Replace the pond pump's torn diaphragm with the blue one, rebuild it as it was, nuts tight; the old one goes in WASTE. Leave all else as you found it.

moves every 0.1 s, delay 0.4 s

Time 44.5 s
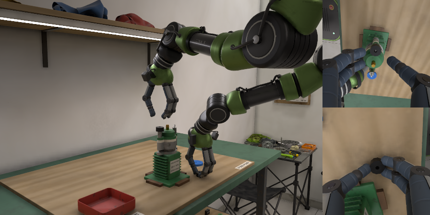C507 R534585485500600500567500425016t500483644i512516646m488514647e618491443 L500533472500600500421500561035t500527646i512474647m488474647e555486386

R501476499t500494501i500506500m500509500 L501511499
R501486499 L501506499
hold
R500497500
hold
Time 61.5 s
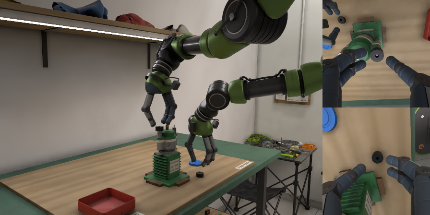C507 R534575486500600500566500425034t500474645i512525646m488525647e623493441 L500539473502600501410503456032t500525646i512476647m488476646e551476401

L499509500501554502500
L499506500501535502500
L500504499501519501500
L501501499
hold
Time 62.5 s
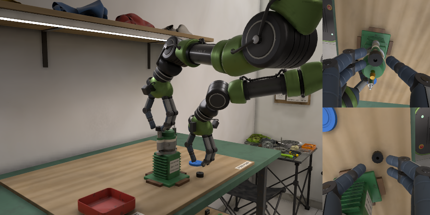C507 R534575485500600500566500425034t500474645i512525646m488525647e623493441 L500542473500600500421500561032t500525646i512476647m488476646e555486386

L500500499500497500500t500494500i500506500m500505500
L501499499500489500500t500495498i500504499m500503499
L501499499500476500500t500483492i500513495m500513495
L501499499500458500500t500473485i500521490m500522490
L501499499500442500500t500472484i500521490m500522490
L501498498500430500500t500472484i500522490m500522490
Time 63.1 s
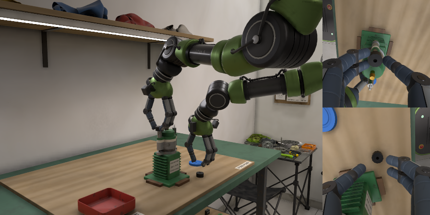C507 R534575485500600500566500425034t500474645i512525646m488525647e623493441 L500543473500600500420500560019t500519646i512482647m488482647e555486386

L501498498500424500500t500470483i500524489m500523489
L502498498500422499500t500469482i500525488m500525488
L502498498500421498500t500468481i500526487
L502498498501421498500
L502498498502421498500
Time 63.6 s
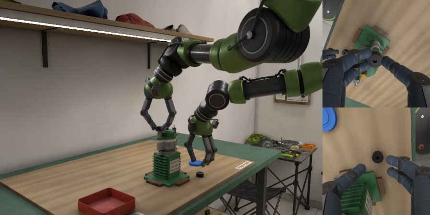C507 R534575485500600500566500425034t500474645i512525646m488525647e623493441 L500543472502600500400502502014t500516644i512484646m488485645e554481395

L502498498502421498500
L503498499502421499500
L503498499501421499500
L503498500500421499500m500526487
L503498500500421499500
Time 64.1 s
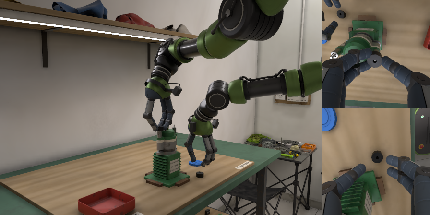C507 R534574485500600500567500425034t500474645i512525646m488525647e623493441 L500543472503600505446506416014t500516644i512485646m488485645e545467409

L503497500500421499500
L503498500500421499500
L502498501500421499500
L501497501500421498500
L501497501500421496500
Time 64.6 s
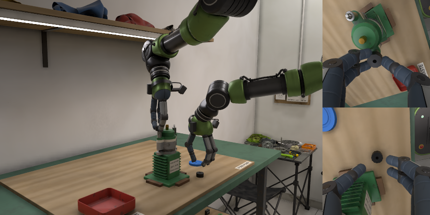C507 R534574485500600500566500425034t500474645i512525646m488525647e623493441 L500543472496600507544508410013t500515643i512485646m488485645e536455414

L500497501501421495500
L500497500502421494500
L500497500503421495500
L499497499504421496500
L500497499504421497500
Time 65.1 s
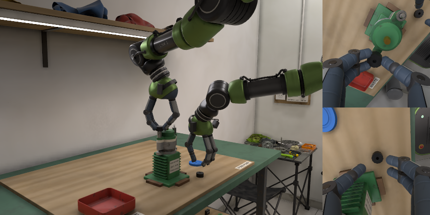C507 R534574486500600500566500425034t500474645i512525646m488525647e623493441 L501543473493600500599507490013t500515643i512485646m488485645e536466404

L500497499503423498500
L500497499503432499500
L500497499502445500500
L501497499502464500500
hold
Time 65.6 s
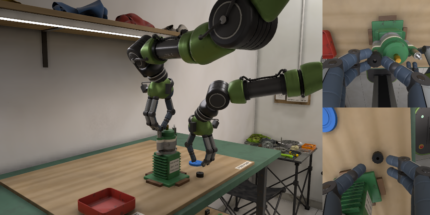C507 R534575486500600500566500425034t500474645i512525646m488525647e623493441 L500543473499600498560502580013t500515643i512485646m488485645e544481390

hold
L501497498
hold
hold
L501499499500500500500
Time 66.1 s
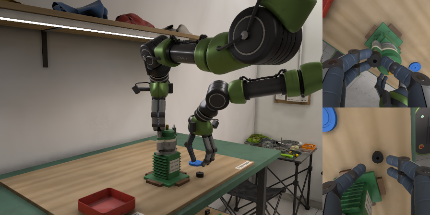C507 R534575485500600500566500425034t500474645i512525646m488525647e623493441 L500543473501600499506501600013t500515643i512485646m488485645e549485385

hold
Lt500469482i500527486
hold
L501499499500500500500
hold
hold
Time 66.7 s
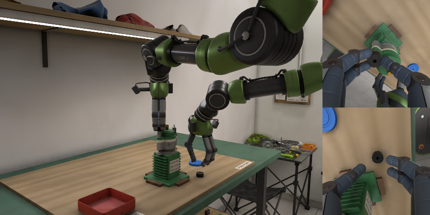C507 R534575485500600500566500425034t500474645i512525646m488525647e623493441 L500543473501600499505501600013t500515643i512485646m488485645e549485385

hold
L501499499500500500500
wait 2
Lt500469483m500527486
hold
Lt500482492i500516494m500516494
L501497498502499501500t500498500i500502500m500502500
L501495498502505501500t500501500i500499500m500499500
L502493498502516501500t500502500i500498500m500497500
L502490498501532500500t500502499i500497499m500496499
L502487499501550500500t500504500i500495500m500494500
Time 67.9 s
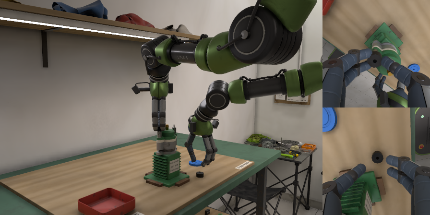C507 R534575485500600500566500425034t500474645i512525646m488525647e623493441 L500543473501600498504502600015t500517644i512484646m488485646e549484386

L501487499500564500500t500506500i500494500
L501491500500573500500t500505501m500495501
L501494500500576500500
L502497499499578500500
L502498499499578501500
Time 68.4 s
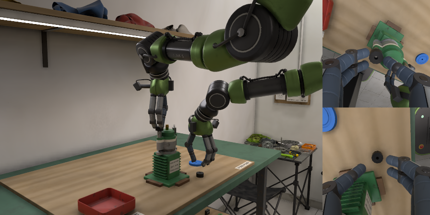C507 R534574485500600500566500425034t500474645i512525646m488525647e623493441 L500540472499600499545501589026t500522644i512478646m488479646e545482388

L503499498500578501500
L503501498500578501500
L504502498500578500500
L503502497499578500500
L503501496499578499500
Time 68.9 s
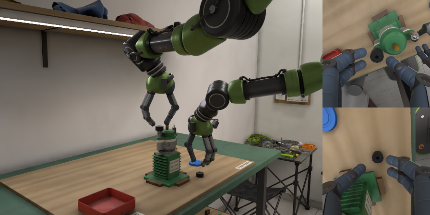C507 R534575485500600500566500425034t500474645i512525646m488525647e623493441 L500539473496600500599504509032t500525645i512476646m488476646e536468402

L502499496499579499500e505464528
L503498496499579499500e517500510
L502496496499579500500
L502493496499578500500
L502492495498578501500
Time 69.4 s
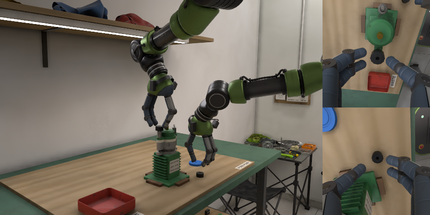C507 R534575485500600500566500425034t500474645i512525646m488525647e623493441 L500541473497600504560505420032t500525645i512476646m488476646e533449417

L501493496497578502500
L501495496497578502500
L500497497497578503500
L500498498498578503500
L500498498499578503500
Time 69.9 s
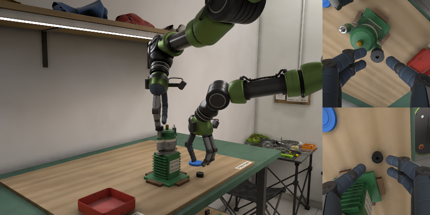C507 R534574485500600500566500425034t500474645i512525646m488525647e623493441 L500539473502600504463505407032t500525645i512476646m488476646e544464411

L500500498499578503500
L500505498500578502500
L500509499500573502500
L499510499501562502500
L499508500501546502500
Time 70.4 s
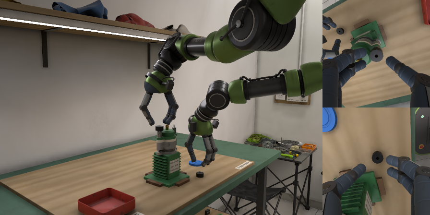C507 R534575485500600500566500425034t500474645i512525646m488525647e623493441 L500538473502600500401502484032t500525645i512476646m488476646e553480397

L499505500501528501500
hold
hold
hold
hold
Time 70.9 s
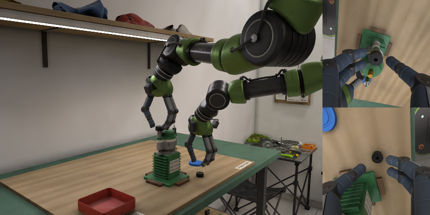C507 R534575485500600500566500425034t500474645i512525646m488525647e623493441 L500542473500600499418501557032t500525645i512476646m488476646e555486387

hold
Lt500496500i500504500m500504500
hold
L501500499501499500500t500496500m500504500
Lt500496500i500504500m500504500
Lt500496500i500504500m500504500
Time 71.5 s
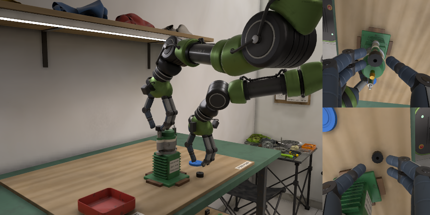C507 R534575485500600500566500425034t500474645i512525646m488525647e623493441 L500542473500600500421500561031t500524645i512476646m488476646e555486386

L501499499500497500500t500496500m500504500
L501499499500489500500t500501500i500504500m500504500
L501499499500477500500i500504500m500499500
L501499499500458500500t500497499i500501500m500502499
L501499499500442500500t500490497i500503499m500506498
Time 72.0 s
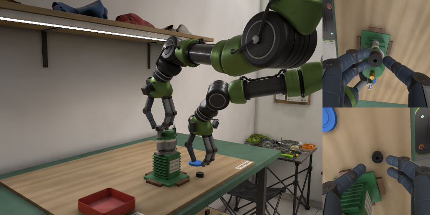C507 R534575485500600500566500425034t500474645i512525646m488525647e623493441 L500542473500600500420500560020t500519645i512482646m488482647e555486386

L501499499499430500500t500486495i500507497m500511496
L500499498499425500500t500486495i500508497
L501499498500423499500t500486495i500509497m500510497
L501498497501422498500
L501498497502421497500
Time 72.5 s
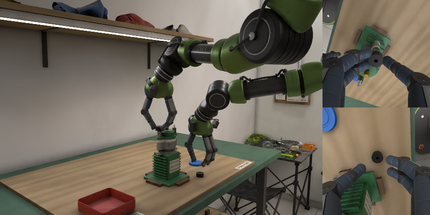C507 R534575485500600500566500425034t500474645i512525646m488525647e623493441 L500542473502600501401502512016t500518645i512485646m488484646e554483392

L501499497502421497500
L502499498502421498500
L503499498501422498500
L503499498501422499500
L503499499500422499500
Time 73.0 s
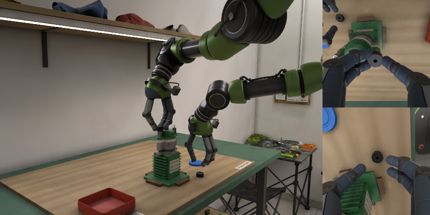C507 R534574485500600500566500425034t500474645i512525646m488525647e623493441 L500543472503600505438506422015t500517644i512485646m488485646e547470407

L503498499500421499500
L503498499500421499500
L503499500501421499500
L502499500501421498500
L502499500501421497500
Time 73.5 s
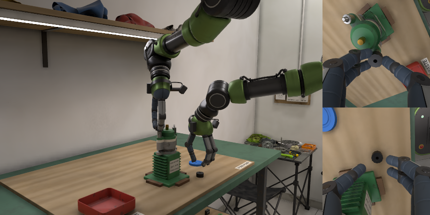C507 R534574485500600500566500425034t500474645i512525646m488525647e623493441 L500543472496600507534507406015t500517645i512485646m488485646e537455415

L501498500501421496500
L501498501501421495500
L501498501502421494500
L500498500503421495500
L500498500504421496500
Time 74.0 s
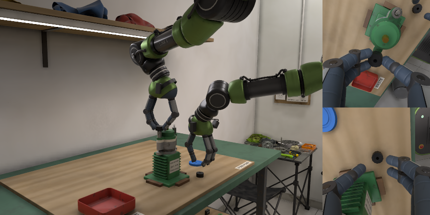C507 R534574485500600500566500425034t500474645i512525646m488525647e623493441 L500542472493600500598507480015t500517644i512485646m488485646e535463407

L500498500504421498500
L500498500504423499500
L501498500504432500500
L501498500503446500500
L501497500503465500500
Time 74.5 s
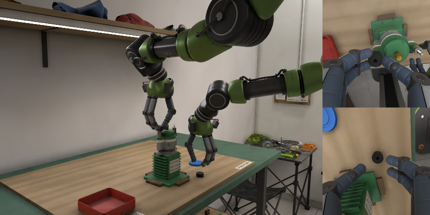C507 R534575486500600500566500425034t500474645i512525646m488525647e623493441 L500542473499600497568503573015t500517645i512485646m488485646e542478393

L500495500502481500500
hold
hold
L501498499
hold
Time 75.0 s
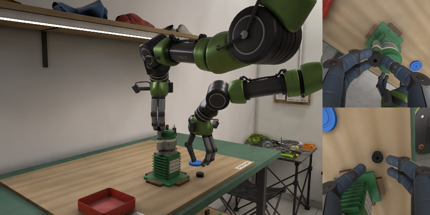C507 R534575485500600500566500425034t500474645i512525646m488525647e623493441 L500542473501600499507501600015t500517645i512485646m488485646e549485385

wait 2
R501488499t500491500i500509500m500508499 L501489499t500489496m500509496
R501475499t500483500i500518500m500517499 L500479498500499500500t500490497i500508497m500508497
R500456499t500481500i500520500m500519500 L495475492500497500500t500491497i500507497m500507497
R498441499500499500500 L489479485500495500500t500492497
R492431498 L482498476500492500500i500506497
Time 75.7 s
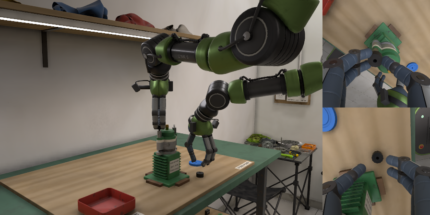C507 R534575485500600500566500425035t500473645i512525646m488526647e623493441 L500541473500600500505500600015t500516645i512485646m488485646e550485385

R484427495500497500500 L476518470500490500500m500506498
R470431492500495500500 L473537466500489500500
R457439489500494500500 L471551465500488501500
R446452488500492499500 L475560469500490501500t500493498
R441465487500492500500 L480566474500491501500i500506498
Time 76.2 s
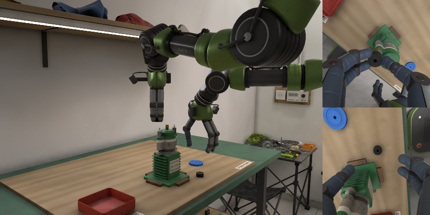C507 R533556485500600500567500426075t500454645i512545647m488545647e625494440 L497535469500600500499500600015t500517645i512485646m488484646e549486382

R446478487500492500500 L487571482
R457487490500494500500 L493573488
R473493493 L497570494
L500564497
L501551498
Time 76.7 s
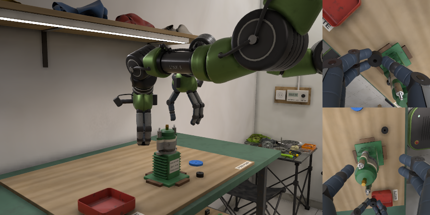C507 R515537482500600500573500432075t500453645i512546646m488545647e609487443 L487556457501600500486500599015t500517645i512484646m488484646e547487378

L502537498500499500500
L502522498
hold
hold
hold
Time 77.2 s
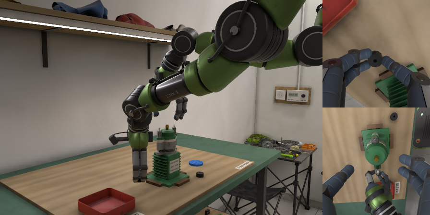C507 R506534480500600500576500435075t500453645i512546646m488545647e603484444 L485581456500600500484500599015t500517645i512484646m488484646e539481385

hold
hold
R501510500 Lt500494498i500504499m500504499
R500521500 L502497499t500498500i500501500m500502500
R500533500 L502488499t500501500i500499500m500499500
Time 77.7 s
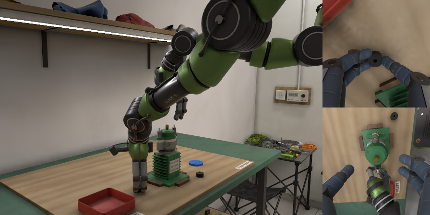C507 R506534480500600500576500435075t500453645i512546646m488545647e603484444 L485585456501600500483500599015t500517645i512484645m488484646e536478388

R500541500 L502478499t500502500i500498500m500498500
R501545500 L502469499t500503500i500497500m500497500
R502545499 L502467499t500503500i500496500m500496500
R502539499 L502475499
R502531499 L501485499t500502500m500497500
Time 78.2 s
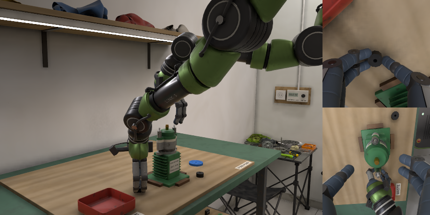C507 R506541480501600500576500435075t500453645i512546646m488545647e602484444 L485584456501600500484500599018t500518645i512483646m488483646e539480386

R501520500 Lt500502500i500498500
hold
L501498500i500499501m500499500
Lt500501500
hold
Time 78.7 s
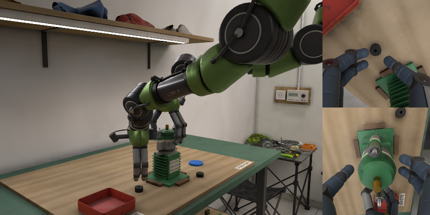C507 R506556480501600500576500435075t500453645i512546646m488545647e601483444 L485575455500600500484500599026t500522645i512479646m488479646e544485381

hold
hold
hold
hold
hold
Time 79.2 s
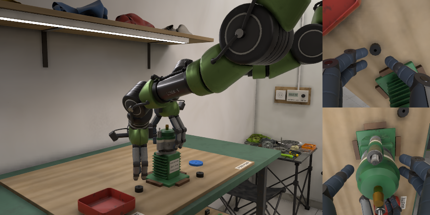C507 R506558480500600500576500435075t500453645i512546646m488545647e600483444 L485575455501600500483500599029t500524645i512478647m488478647e544485381

hold
Rt500509500i500491500m500492500
Rt500512500i500488500m500488500
Rt500512500i500488500m500488500 L502499500
Rt500503500i500497500m500498500
Rt500512498i500491499m500491499
Rt500522494i500483496m500483496
Rt500528491i500478495m500478495
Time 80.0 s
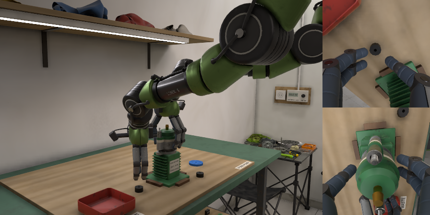C507 R506558480500600500576500435058t500462645i512537647m488537647e600483444 L485575455501600500483500599029t500524645i512478647m488478647e544485381

Ri500478495
Rt500527491i500477494m500478494
Rt500526492
Ri500478495m500479495
hold
Rt500525493
Rt500524493
Rm500480495
Ri500479495
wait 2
R502498499
hold
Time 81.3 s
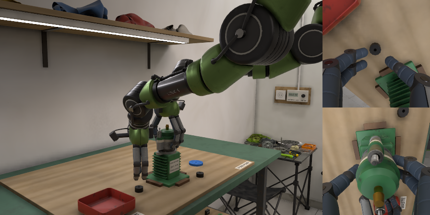C507 R506558480500600500576500435049t500467644i512534646m488533646e600483444 L485575456501600500483500599029t500524645i512478647m488478647e544485381

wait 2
R502497500
R501495500
R500494501500500501500
R499493502501500502500
R499493502
R499494501
R500494501
hold
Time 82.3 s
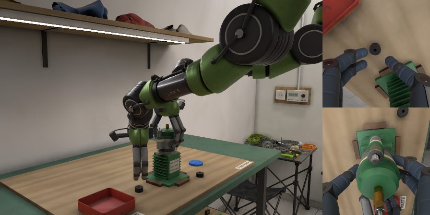C507 R506557480500600500576500435049t500468644i512534646m488533646e601483444 L485575456501600500483500599029t500524645i512478647m488478647e544485381

hold
R500497501
hold
hold
hold
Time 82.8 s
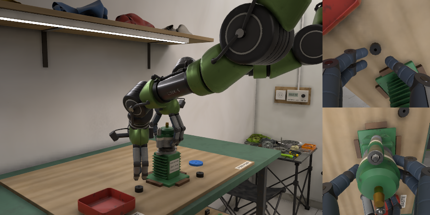C507 R506556480499600501576501435049t500468644i512534646m488533646e601483444 L485575455501600500483500599029t500524645i512478647m488478647e544485381

R500496501
R500495501
R500494501
R500494501
R500493501
R500492501
R500492501
R500491501
R500492501
R500491501
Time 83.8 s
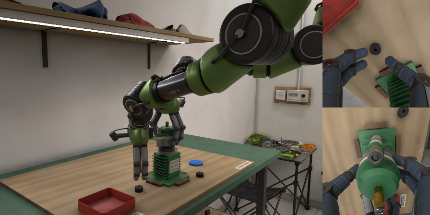C507 R506555480499600501576501435049t500468644i512534646m488533646e602483444 L485575455501600500483500599029t500524645i512478647m488478647e544485381

R500492501
R500491501
R500492501
R500491501
R500492501
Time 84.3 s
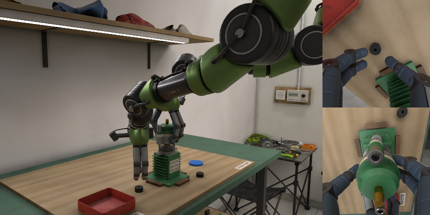C507 R506553480499600501576501435049t500468644i512534646m488533646e602484444 L485575455501600500483500599029t500524645i512478647m488478647e544485381

R500491501
R500492501
R500491501
R500492501
R500492501
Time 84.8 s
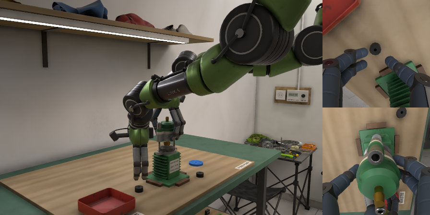C507 R506551480499600501576501435049t500468644i512534646m488534646e602484444 L485575455501600500483500599029t500524645i512478647m488478647e544485381

R500492501
R500492501
hold
hold
hold
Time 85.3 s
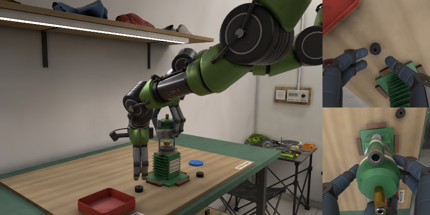C507 R506549480499600501576501435049t500468644i512534646m488534646e602484444 L485575455501600500483500599029t500524645i512478647m488478647e544485381

hold
R501491500500500500500
R502485499
R502479499499500499500
R503477499
R502477499
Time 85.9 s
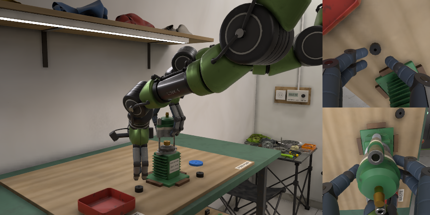C507 R506548480499600501576501435049t500468644i512534646m488534646e602484444 L485575455501600500483500599029t500524645i512478647m488478647e544485381

R502479499
R502484499
Rt500523494
hold
hold
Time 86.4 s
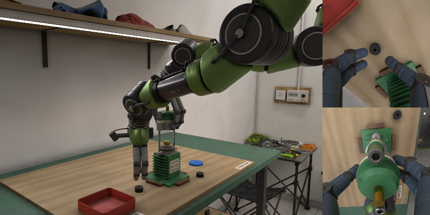C507 R506541480500600500576500435049t500468644i512534646m488533646e603484444 L485575456501600500483500599029t500524645i512478647m488478647e544485381

hold
R501491500 L501487500
R502484500 L501475499
R506478503500501500500 L501456499
R511476507500502500500 L502442499
